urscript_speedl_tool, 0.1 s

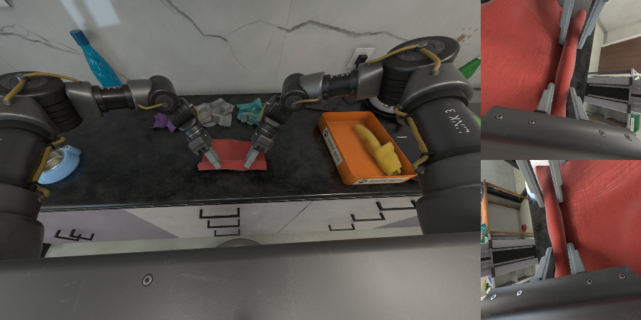R 26 492 319, -47 72 -52, -4 57 82, 26. L -82 491 316, 53 71 -46, 4 -57 -82, 26. Base. Head -3 56. Camera 523, 0 83 56, 100 0 0

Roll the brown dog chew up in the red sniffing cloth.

speedl(in_tool([0.003, 0.006, -0.009, 0.53, -0.01, 0.30]), a=5) # right
rq_move(203) # right
speedl(in_tool([0.004, -0.007, -0.013, -0.56, 0.01, -0.27]), a=5) # left
rq_move(202) # left
set_base([0.000, 0.000, 0.00])
set_head([0.00, 0.00])
